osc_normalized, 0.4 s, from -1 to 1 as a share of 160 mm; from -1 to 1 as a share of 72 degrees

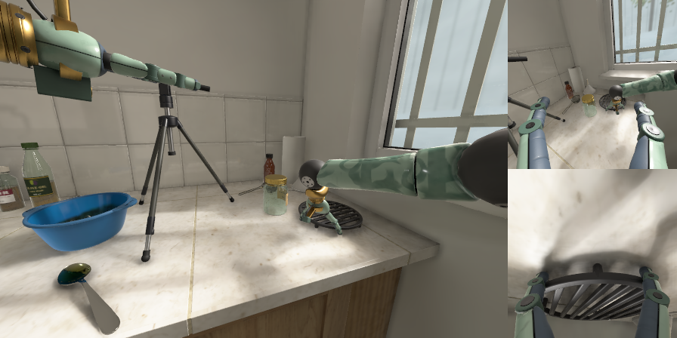R 468 -322 907, 20 -34 -92, 85 53 -1, 83, tips 0 -51 95, 0 53 95. L 357 7 1219, 55 -83 -7, -82 -53 -23, 83, tips 0 50 96, 0 -49 97. Camera 120 -26 1162, 93 -28 -22, -29 -96 0

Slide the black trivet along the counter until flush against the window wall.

[0.169, -0.263, 0.002, -0.005, -0.009, 0.000, -0.88, 0.000, -0.006, -0.003, 0.000, 0.007, -0.003, 0.001, -0.001, 0.000, 0.000, 0.000, 0.000, -1.00, 0.000, 0.000, 0.000, 0.000, 0.000, 0.000]
